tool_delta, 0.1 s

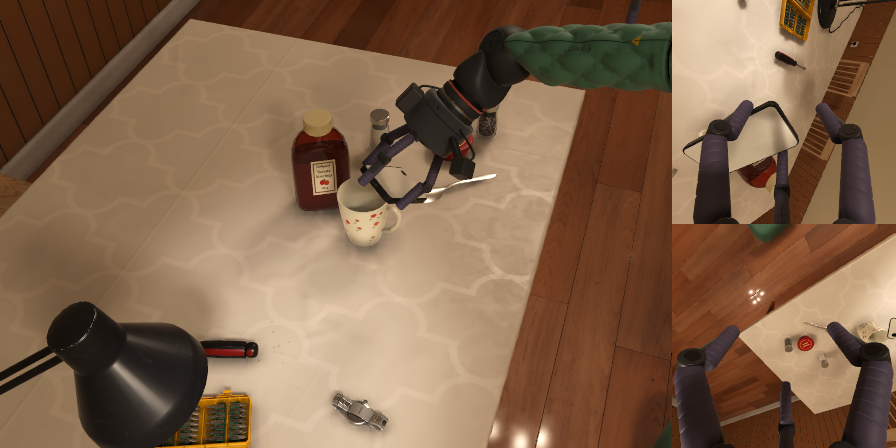R 408 592 993, 0 100 0, -37 0 -93, 102. L 26 732 781, -70 67 -24, -43 -67 -61, 79. Camera 973, -3 72 69, 100 5 0

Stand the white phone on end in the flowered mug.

R500500500500500500500 L457511490491485517488
